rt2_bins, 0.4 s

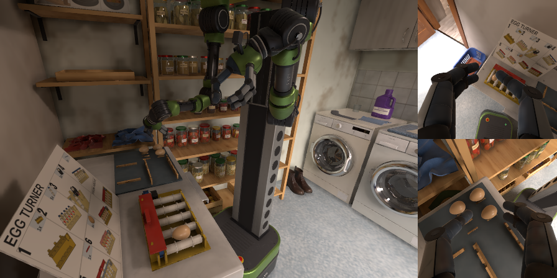R 391 -316 987, -43 -41 -80, -68 74 -1, 54, tips 0 -35 145, 12 35 147, -12 35 147. L 531 301 1299, 69 12 -71, 18 -98 0, 29, tips 0 24 146, 12 -23 146, -12 -23 147. Base. Camera 879 626 1388, -63 -68 -37, -74 67 2

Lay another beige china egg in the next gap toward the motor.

0 127 117 120 153 119 39 146 128 125 128 128 130 128 128 129 128 128 128 128 128 128 128 195 128 128 128 128 128 128 128 128 128 128 128 128
